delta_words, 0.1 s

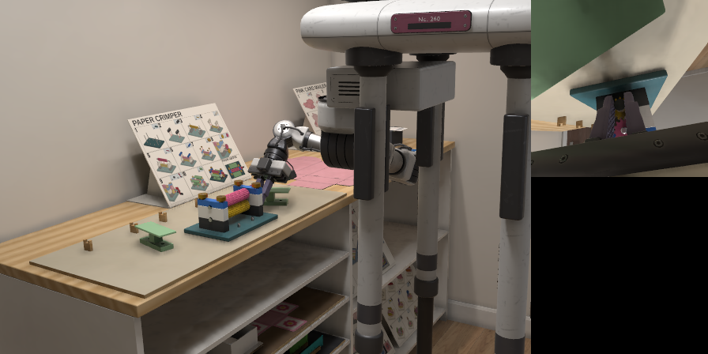R -43 468 1671, -39 73 -56, 83 1 -56, 15. Base. Camera 1381, -1 23 97, 100 4 0

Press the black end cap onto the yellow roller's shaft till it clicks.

R left 2 near 4 close 15 B500500500
